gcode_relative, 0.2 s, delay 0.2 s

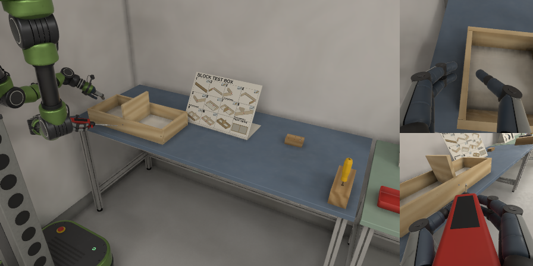R 395 37 109, 72 -62 -31, -67 -74 -9, 35, tips 0 -26 144, 12 26 146, -12 26 146. L 653 203 126, 66 4 -75, 4 -100 -2, 34, tips 0 26 145, 12 -25 147, -12 -25 147. Base. Camera -564 -1233 905, 74 44 -50, 51 -86 -1

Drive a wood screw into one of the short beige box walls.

T1 G91 G1 X-9.5 Y44.5 Z-17.0 A-6.5 B-1.5 C12.4 S19.9
T2 G91 G1 X0.0 Y0.0 Z0.0 A0.0 B0.0 C0.0 S34.4
